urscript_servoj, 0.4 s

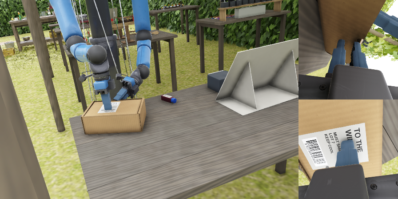R joints -12 23 74 1 -94 -55, 579 -111 95, 5 2 -100, 92 -39 4, 0. L joints -21 -8 82 80 -30 11, 470 -51 69, 57 -75 -33, 34 -15 93, 14. Torso joints 768. Base. Camera 1612 -205 536, -89 24 -39, 30 95 -11
servoj([-0.2030, 0.4093, 1.2912, 0.0090, -1.6481, -0.9680]) # right
rq_move(255) # right
servoj([-0.3614, -0.1401, 1.4243, 1.3930, -0.5308, 0.1848]) # left
rq_move(216) # left
set_torso([0.768])
set_base([0.000, 0.000, 0.0000])

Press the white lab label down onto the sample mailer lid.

servoj([-0.2217, 0.3660, 1.3691, 0.0097, -1.6841, -0.9494]) # right
servoj([-0.3621, -0.1415, 1.4329, 1.3694, -0.5333, 0.2136]) # left
set_base([0.000, 0.000, 0.0002])
